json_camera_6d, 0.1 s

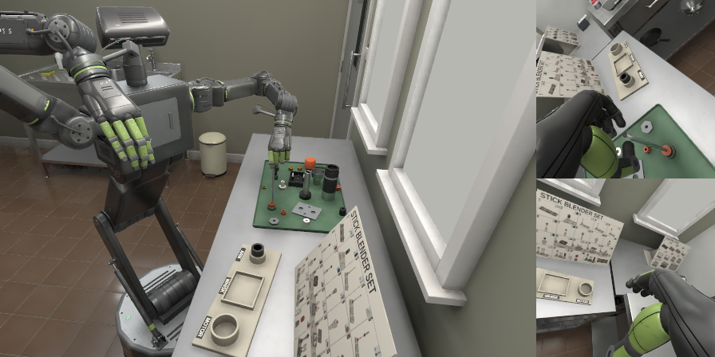R -272 -57 624, -4 86 51, 78 35 -53, 96, tips 15 -12 123, 21 106 124, 4 106 125, -13 107 122, -28 104 102. L 22 -45 1118, -3 86 51, 19 -50 85, 11, tips 17 -29 107, 18 -66 108, 6 -44 74, -10 -40 66, -21 -39 60. Base. Camera 721, 3 -86 -51
{"right": {"position": [-0.272, -0.057, 0.624], "rotation": [0.631, -0.377, 0.678, 0.775, 0.346, -0.529], "gripper": 0.096, "thumb": [0.015, -0.012, 0.123], "index": [0.021, 0.106, 0.124], "middle": [0.004, 0.106, 0.125], "ring": [-0.013, 0.107, 0.122], "little": [-0.028, 0.104, 0.102]}, "left": {"position": [0.022, -0.045, 1.118], "rotation": [-0.982, -0.119, 0.149, 0.189, -0.497, 0.847], "gripper": 0.011, "thumb": [0.017, -0.029, 0.107], "index": [0.018, -0.066, 0.108], "middle": [0.006, -0.044, 0.074], "ring": [-0.010, -0.040, 0.066], "little": [-0.021, -0.039, 0.060]}, "base": [0.000, 0.000, 0.000]}

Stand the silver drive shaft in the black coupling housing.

{"right": {"position": [-0.272, -0.057, 0.624], "rotation": [0.631, -0.377, 0.678, 0.775, 0.346, -0.529], "gripper": 0.096, "thumb": [0.015, -0.012, 0.123], "index": [0.021, 0.106, 0.124], "middle": [0.004, 0.106, 0.125], "ring": [-0.013, 0.107, 0.122], "little": [-0.028, 0.104, 0.102]}, "left": {"position": [0.021, -0.035, 1.124], "rotation": [-0.982, -0.118, 0.149, 0.189, -0.496, 0.847], "gripper": 0.011, "thumb": [0.018, -0.028, 0.106], "index": [0.018, -0.065, 0.107], "middle": [0.006, -0.044, 0.074], "ring": [-0.010, -0.041, 0.065], "little": [-0.021, -0.039, 0.060]}, "base": [0.000, 0.000, 0.000]}
